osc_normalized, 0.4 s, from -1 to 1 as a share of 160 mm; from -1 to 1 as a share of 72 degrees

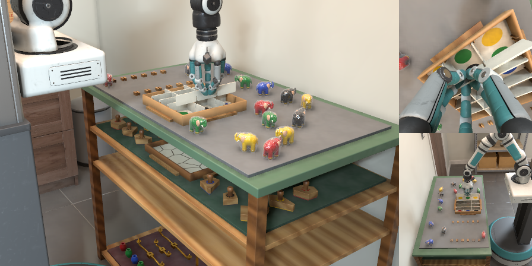R 511 -32 84, 3 0 -100, 0 100 0, 10, tips 0 -10 146, 11 -3 147, 7 12 147, -8 12 146, -10 -3 149. Base. Camera -309 -1164 522, 53 76 -38, 82 -57 0

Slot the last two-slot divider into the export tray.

[0.002, 0.008, -0.043, -0.010, -0.009, -0.013, 1.00, 0.000, -0.009, -0.006, 0.000, 0.000, 0.000, 0.000, 0.000, 0.000, 0.000, 0.000, 0.000, 0.000, 0.000, 0.000, 0.000, 0.000, 0.000]
